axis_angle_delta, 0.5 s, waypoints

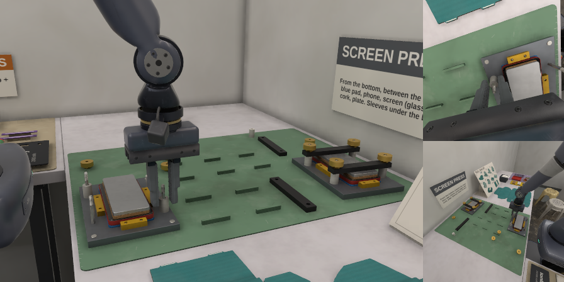R 382 -84 38, 1 0 -100, -100 1 -1, 21. Base. Camera 236 -635 320, 37 88 -31, 92 -38 1

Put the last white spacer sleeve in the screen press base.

position: 1.0 0.9 4.3; rotation: -0.13 0.03 0.99 2.7
base: 0.0 0.0 0.0
